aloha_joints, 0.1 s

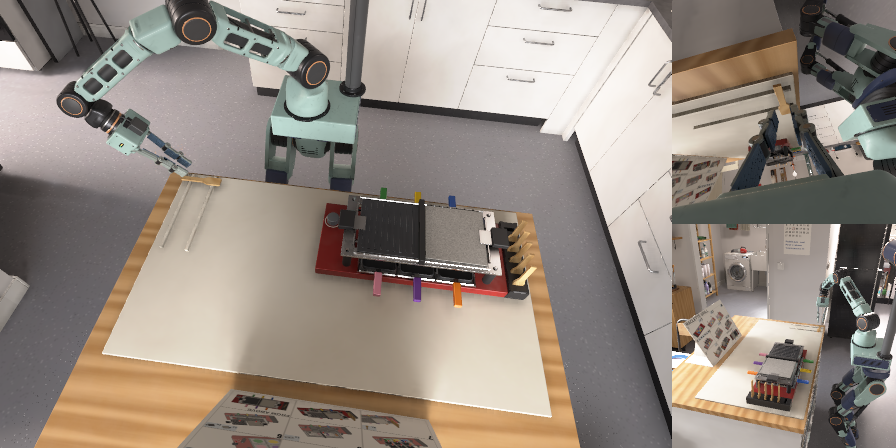R joints 45 48 -20 79 31 98 16, 339 -306 74, -3 69 -72, -100 -4 0, 24. Torso joints 353. Base. Camera 1040 194 892, -57 -4 -82, -13 99 4
[0.790, 0.839, -0.345, 1.372, 0.534, 1.713, 0.275, 0.17, 0.353, 0.000, 0.000, 0.000]

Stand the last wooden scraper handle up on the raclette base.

[0.825, 0.890, -0.342, 1.308, 0.552, 1.743, 0.284, 0.17, 0.353, 0.000, 0.000, 0.000]
